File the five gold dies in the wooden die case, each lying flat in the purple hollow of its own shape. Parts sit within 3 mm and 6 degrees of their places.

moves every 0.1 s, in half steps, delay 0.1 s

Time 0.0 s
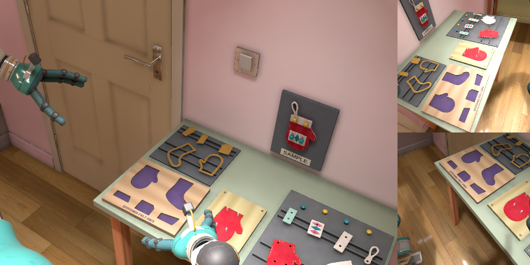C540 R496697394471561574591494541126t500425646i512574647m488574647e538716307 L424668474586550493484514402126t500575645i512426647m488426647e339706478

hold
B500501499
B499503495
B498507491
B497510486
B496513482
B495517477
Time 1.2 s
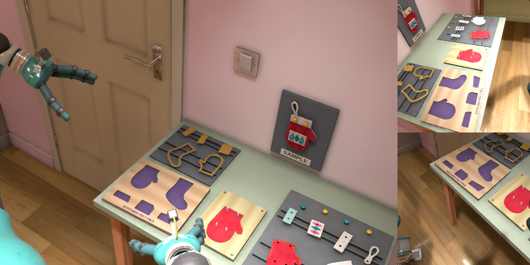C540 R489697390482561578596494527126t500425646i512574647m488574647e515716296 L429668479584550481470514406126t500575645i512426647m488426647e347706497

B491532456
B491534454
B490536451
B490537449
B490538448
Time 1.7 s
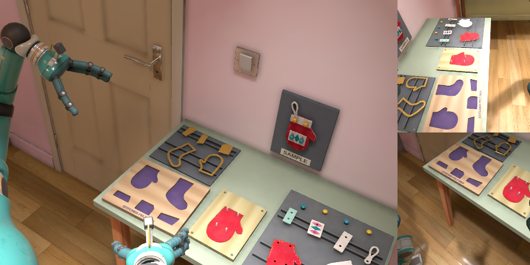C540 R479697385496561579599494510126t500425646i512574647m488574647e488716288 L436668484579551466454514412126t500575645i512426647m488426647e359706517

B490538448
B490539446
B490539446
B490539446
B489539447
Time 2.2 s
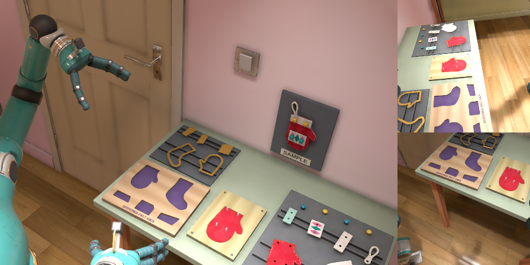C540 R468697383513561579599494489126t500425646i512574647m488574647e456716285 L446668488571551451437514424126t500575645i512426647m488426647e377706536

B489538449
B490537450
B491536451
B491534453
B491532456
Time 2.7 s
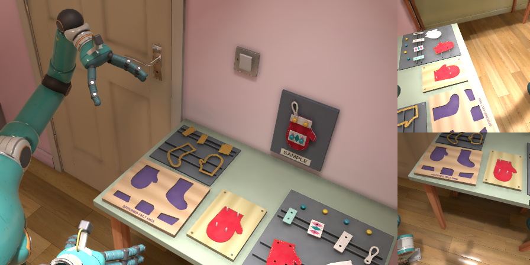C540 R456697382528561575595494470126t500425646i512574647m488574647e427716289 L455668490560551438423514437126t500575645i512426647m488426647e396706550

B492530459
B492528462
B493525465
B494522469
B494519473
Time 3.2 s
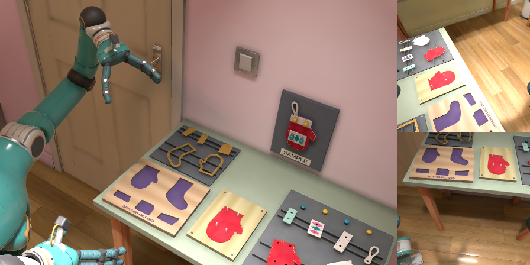C540 R448697384538561570590494456126t500425646i512574647m488574647e406716295 L463668490550550430415514449126t500575645i512426647m488426647e413706558

B495517477
B496514481
B497510486
B498507490
hold
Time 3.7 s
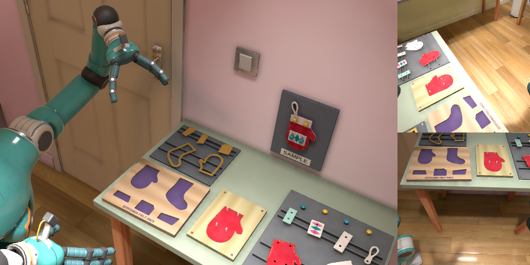C540 R444697385543561567586494450126t500425646i512574647m488574647e396716299 L466668490545550426411514456126t500575645i512426647m488426647e421706561

hold
hold
hold
hold
hold
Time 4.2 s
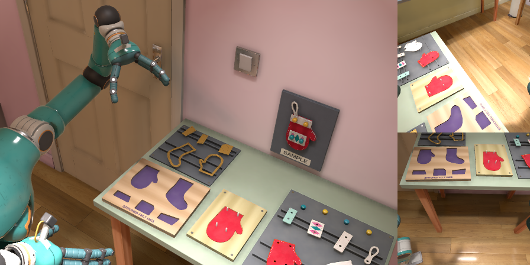C540 R444697385544561566586494449126t500425646i512574647m488574647e396716299 L467668489545550426411514456126t500575645i512426647m488426647e421706561

hold
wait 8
L504508505500496509500t500492500i500509500m500509500
L509516511501490517500t500488500i500512500m500512500
L516532521500482524500t500489500i500511500m500511500
L523544531499478531500t500491500i500511500m500511500
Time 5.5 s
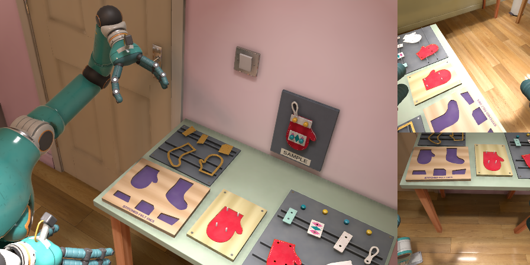C540 R444697385544561567586494449126t500425646i512574647m488574647e396716299 L469672492544556429414504450110t500564646i512437647m488437647e420707561

L527552536500474535500t500493500i500511500m500511500
L527552536502474534500t500494500i500511500m500511500
L526552534501472532500t500494500i500511500m500511500
L526552534501470532500t500494500i500511497m500511497
L526550534501470532500t500493500i500511493m500511493
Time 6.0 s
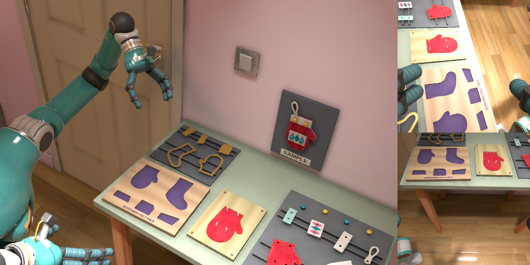C540 R444697385544561566586494449126t500425646i512574647m488574647e396716299 L476687502541569441432480429084t500554646i512454646m488454646e418709562

L527550536500470530500t500492500i500512487m500512487
L526552534501470528500t500491497i500512486m500512486
L528552533503468527500t500491494i500511491m500511491
L528552533503466527500t500491491i500510496m500510496
L526550534503466527500t500490487i500506499m500506499
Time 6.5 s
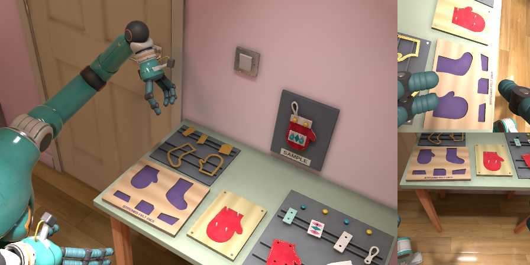C540 R444697385544561566586494449126t500425646i512574647m488574647e396716299 L484701512536581454464466413051t500541641i512472631m488472631e417709563

L526550534504466524500t500489489i500506499m500506499
L526552534505464522500t500491493i500505500m500505500
L526552534505464522500t500493497i500504500m500504500
L528550533505464522500t500494499
L529552535504462520500t500495500
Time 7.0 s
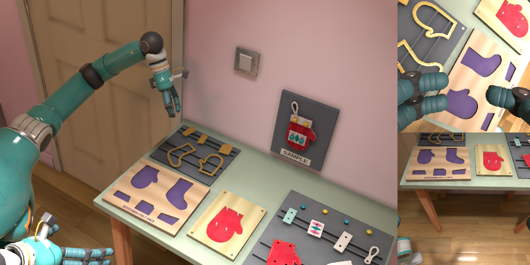C540 R444697385544561566586494449126t500425646i512574647m488574647e396716299 L491716522530590469503466406031t500527629i512479631m488479631e416707563

L528552533506462519500t500496500
L525552532507462516500t500495499i500503499m500503499
L528552533507462516500t500499500i500501500m500501500
L528552533507462515500t500497499i500503499m500503499
L528552533508460514500t500500501i500499500m500499500
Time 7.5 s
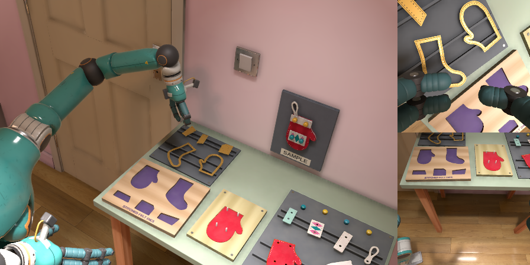C540 R444697385544561566586494449126t500425646i512574647m488574647e396716299 L499730532523596485542476413024t500522629i512481630m488481630e417701562

L527554532508460514500
L527552532509460511500
L527552532510460509500
L527554532510460509500
L527554532510460509500e537436451
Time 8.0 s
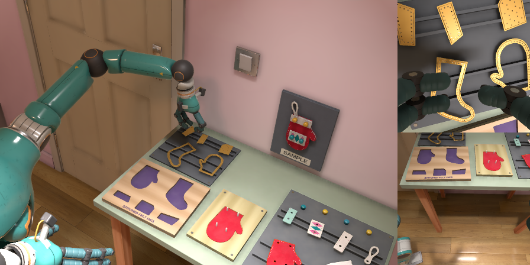C540 R444697385544561566586494449126t500425646i512574647m488574647e396716299 L506745542515599501574489434025t500522630i512480630m488480630e423687555

L526554534511460506500
L524550529509468505500
L520538524508474503500
L512526517505482502500
L507516510504490500500
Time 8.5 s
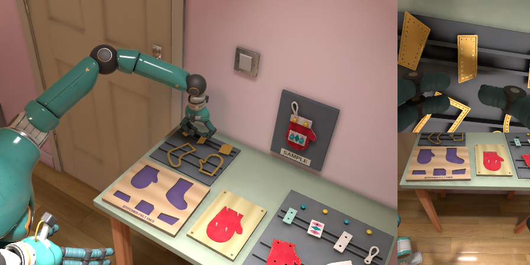C540 R444697385544561566586494449126t500425646i512574647m488574647e396716299 L512756549509599513590497457025t500522630i512480630m488480630e434679542

L504506505502496499500
hold
L500500500500500500500
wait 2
L503506507495500504500
L506514513492498506500
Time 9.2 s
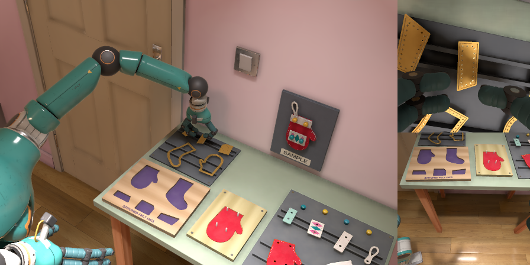C540 R444697385544561566586494449126t500425646i512574647m488574647e396716299 L512757550509599514591497459025t500522630i512480630m488480630e436680541

L508518514490498507500
L508518512490500507500
L508518512490500507500
L507520510492498506500
L503518507495498502500
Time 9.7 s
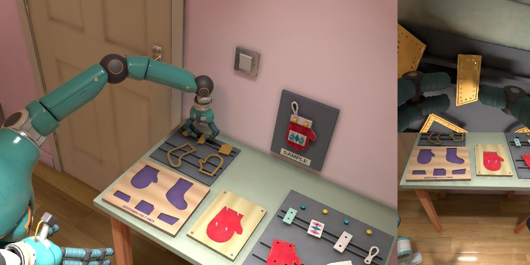C540 R444697385544561566586494449126t500425646i512574647m488574647e396716299 L514762553502600504591500460025t500522630i512480630m488480630e443686536

L501512502
L501506502
hold
L500502500m500499501
Li500499501
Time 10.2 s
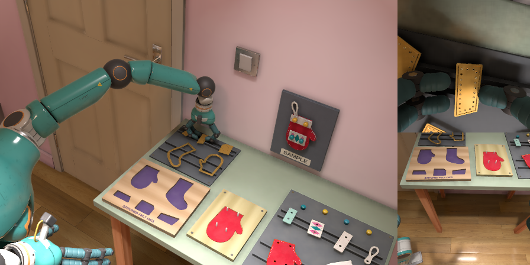C540 R443697385544561566586494449126t500425646i512574647m488574647e396716299 L515764553502600503592500460025t500522630i512480630m488480630e443687535

hold
Lt500495500i500503501m500503501
Li500505501m500509501
Lt500495500i500505500m500505501
Lt500497500i500505500m500505500
Lt500501500i500503500m500500499
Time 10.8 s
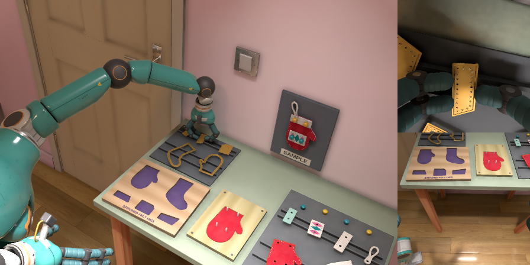C540 R443697385544561567586494449126t500425646i512574647m488574647e396716299 L515764553502600503592500460017t500518630i512484631m488484631e443687535

Lt500499498i500502499m500503499
Lt500498497i500502498
Lt500496498i500503499m500503499
hold
L500496500
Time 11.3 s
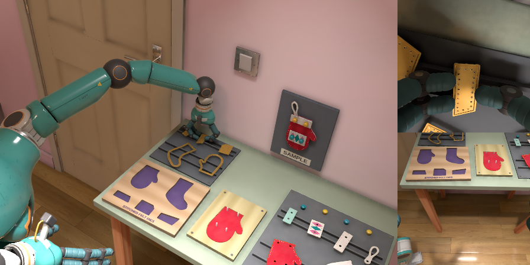C540 R443697385544561566586494449126t500425646i512574647m488574647e396716299 L515764553502600503592500460017t500518629i512485631m488485630e443687535

L500490500
L501484502
L500482500
L500488500
hold
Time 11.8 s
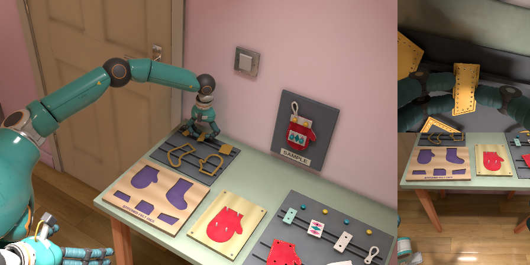C540 R444697385544561566586494449126t500425646i512574647m488574647e396716299 L515761553502600503592499460017t500518630i512485631m488485631e443685536

hold
hold
L500506500
L500512500
L500514500
L500512500
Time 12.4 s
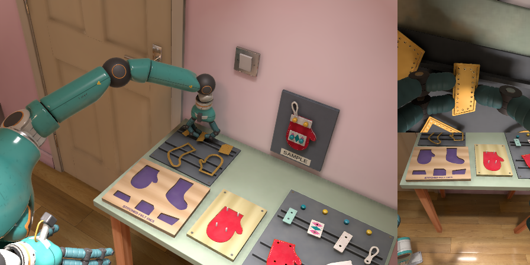C540 R444697385544561566586494449126t500425646i512574647m488574647e396716299 L515763553502600503592500460017t500518630i512485631m488485631e443686536

L500508500
L500506500
L500504500
hold
hold
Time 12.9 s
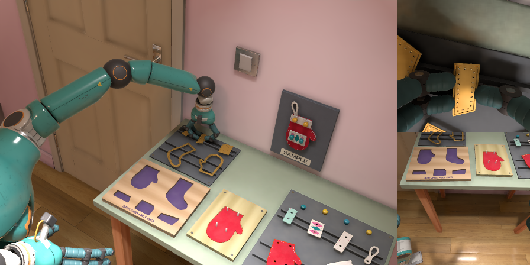C540 R444697385544561566586494449126t500425646i512574647m488574647e396716299 L515764553502600503592500460017t500518630i512485631m488485631e443687535

Lt500499499i500502499m500502499
Lt500499500i500501500m500501500
Lt500502500i500498500m500498500
Lt500503500i500497500m500497500
Lt500505500i500495500m500495500
L500502500t500503500
hold
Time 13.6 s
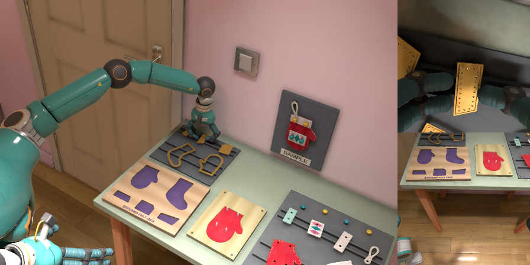C540 R444697385544561566586494449126t500425646i512574647m488574647e396716299 L515764553502600503592500460024t500522630i512481630m488481630e443687535

Li500497501m500497501
L500500500
L500496500
L500494500i500498501m500498501
L500494500i500499500
L500494500t500499500m500501500
Li500501500
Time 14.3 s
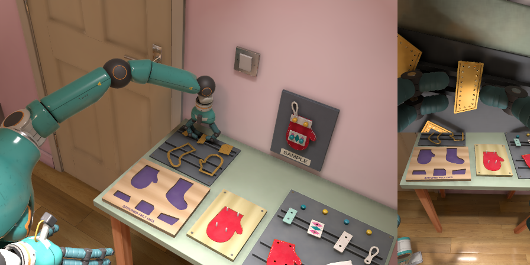C540 R444697385544561566586494449126t500425646i512574647m488574647e396716299 L515763553502600503592500460027t500523630i512479631m488479631e443686535

hold
Li500501500
hold
L502502499500504500500
L504506498500508500500
L505508498500508500500
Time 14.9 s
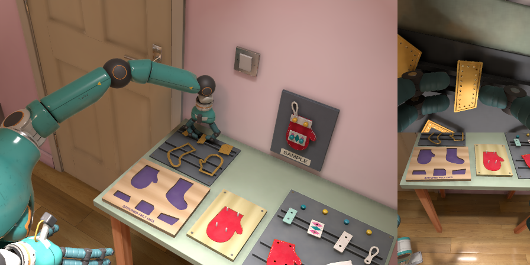C540 R444697385544561566586494449126t500425646i512574647m488574647e396716299 L515763553502600503590500457026t500522630i512479631m488480631e443687535

L504508498
L501506497
hold
Li500500499
Lm500499500
hold
Lt500492500i500507501m500506501
Lt500499499i500500501m500500501
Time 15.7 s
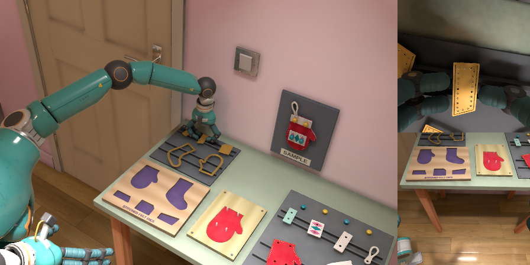C540 R443697385544561566586494449126t500425646i512574647m488574647e396716299 L515764553502600503590500456023t500520630i512481630m488480630e444687535

Lt500497499i500502500m500502500
Lt500496497i500503498m500504498
Lt500494497i500505498m500505498
L500502500
Lt500495498
Lm500505499
Li500505498
hold
L500500500
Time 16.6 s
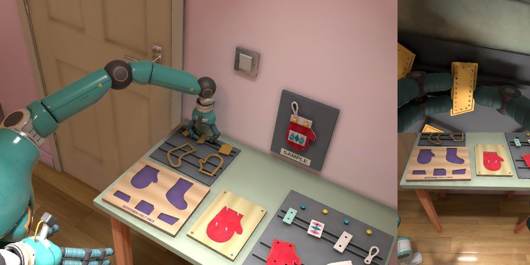C540 R443697385544561566586494449126t500425646i512574647m488574647e396716299 L515764553502600503590500456017t500517629i512483630m488483630e444687535

L500494500
L500486500
L500482500t500494497i500505498m500505498
L500486500
hold
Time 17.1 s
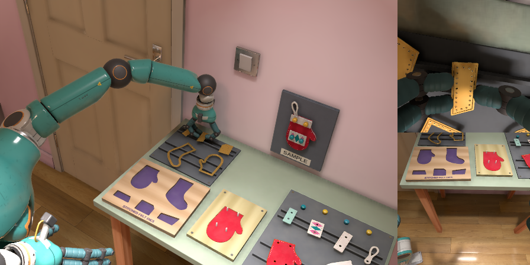C540 R443697385544561566586494449126t500425646i512574647m488574647e396716299 L515761553502600503590500456017t500517629i512483630m488483630e443686535

hold
L500500500
Lt500497500i500503500m500503500
Lt500499500i500502500m500502500
Lt500503501i500498501m500498501
Lt500509503i500493502m500493502
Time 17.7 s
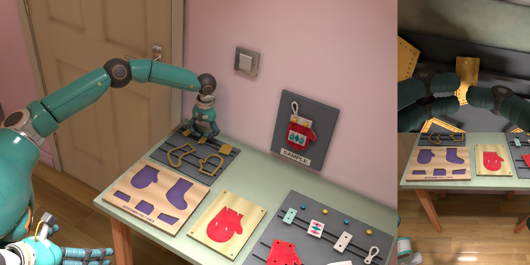C540 R444697385544561566586494449126t500425646i512574647m488574647e396716299 L515761553502600503590500456006t500511627i512489629m488489629e443686535

Lt500510503i500491502m500491502
hold
hold
hold
Lt500501500i500499500m500499500
hold
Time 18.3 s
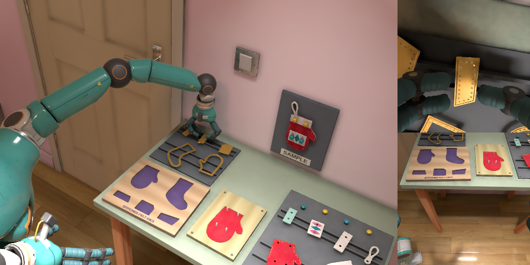C540 R444697385544561566586494449126t500425646i512574647m488574647e396716299 L516761553502600503590500456025t500522630i512480631m488480631e443686535

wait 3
L502508499500502500500
L504516500498504501500
L503518501
L500514500
L499508498
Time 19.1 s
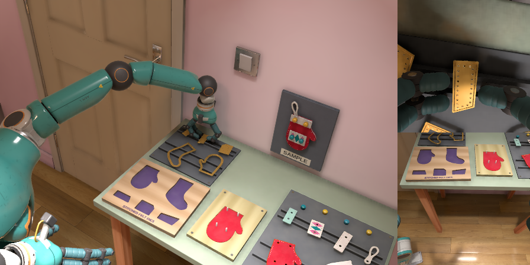C540 R444697385544561566586494449126t500425646i512574647m488574647e396716299 L516764553501600502589500454025t500522630i512480631m488480631e445688534

hold
hold
Lt500495500i500504501m500503501
Lt500494500i500510501m500510501
Li500505501m500506501
Lt500497500i500505500m500505500
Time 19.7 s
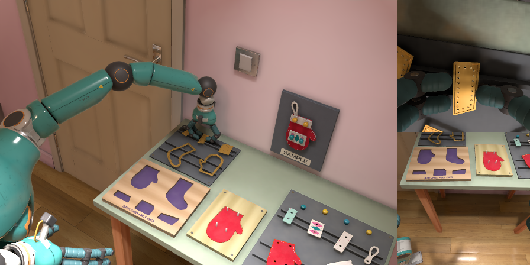C540 R443697385544561567586494449126t500425646i512574647m488574647e396716299 L516764553501600502589500454017t500518630i512484631m488484631e445688534

Lt500499498i500501499m500500499
Lt500497497i500503498m500502498
Li500502498
Li500503499m500503499
hold
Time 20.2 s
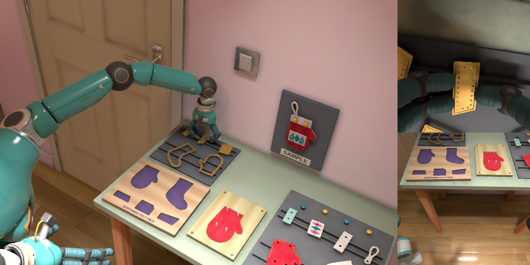C540 R443697385544561566586494449126t500425646i512574647m488574647e396716299 L516764553501600502589500454017t500518629i512485630m488484630e445688534

hold
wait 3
L502498499
L502490499
L500484500
L498484501
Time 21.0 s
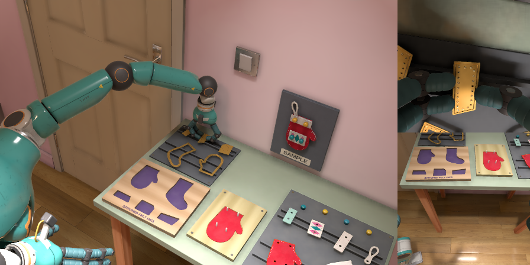C540 R444697385544561566586494449126t500425646i512574647m488574647e396716299 L516762552501600502589500454017t500518629i512485631m488485630e444687534

L500490500
hold
hold
hold
L490494487500488500500
L475488469501474502500
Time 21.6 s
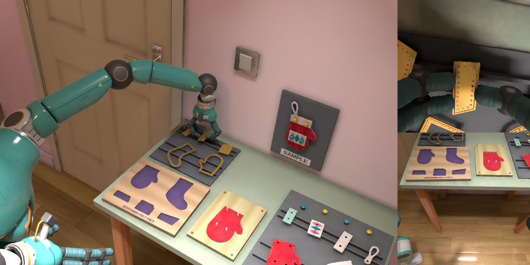C540 R444697385544561566586494449126t500425646i512574647m488574647e396716299 L516761552501600502590500455017t500518629i512485631m488485630e443685535

L456486450501466502500e449472547
L440488430500462500500
L433490418499458498500
L425492411498454501500
L422494408498452501500
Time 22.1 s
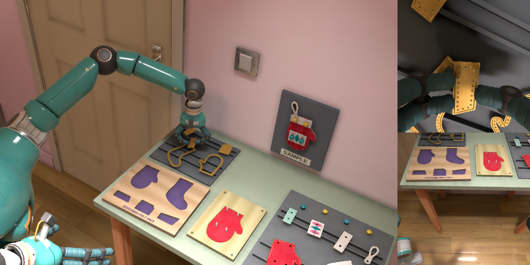C540 R443697385544561567586494450126t500425646i512574647m488574647e396716299 L501758536501600502599499489017t500518629i512485631m488485630e427682550

L419498407499450503500
L420498409499450503500
L418498410498450501500
L418500410498450501500
L418500410496450502500
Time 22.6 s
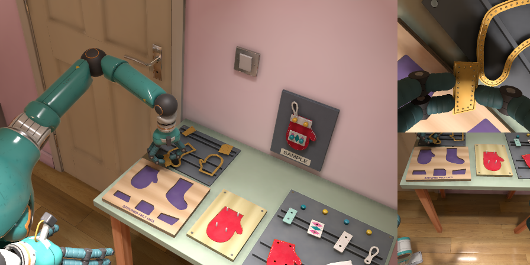C540 R444697385544561567586494449126t500425646i512574647m488574647e396716299 L479758511501600502594499535017t500518629i512485631m488485630e421691558

L417502408496450502500
L418506410497450503500
L425508415497450503500
L437510427499452503500e526446460
L452510447497458503500e521460464
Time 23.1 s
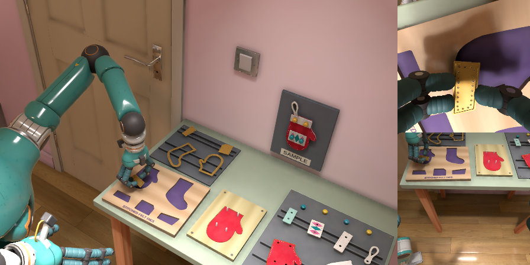C540 R444697385544561566586494449126t500425646i512574647m488574647e396716299 L458759487501600501568499573017t500518629i512485631m488485630e425681550

L467510466497466503500e514474476
L483506481498478501500
hold
hold
hold
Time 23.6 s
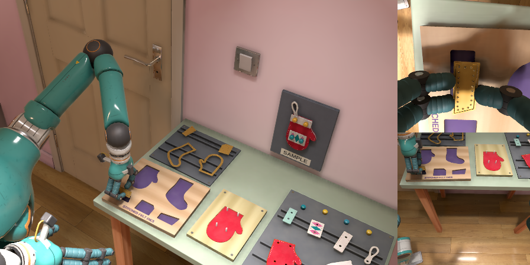C540 R444697385544561566586494449126t500425646i512574647m488574647e396716299 L451761480500600500551500586017t500518629i512485631m488485630e427677547

L496508500498498501500
L492516497498496501500
L492518497
L495514498501498502500
L497510499
